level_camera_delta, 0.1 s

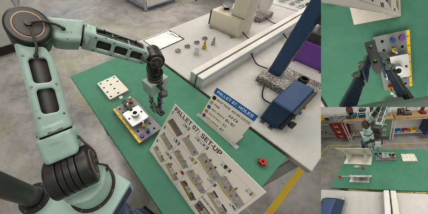R -29 626 521, 0 100 1, -75 1 -66, 26. Base. Camera 1655, -1 77 64, 100 2 0

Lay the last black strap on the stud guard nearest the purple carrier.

R456521482499505500475 B500500500
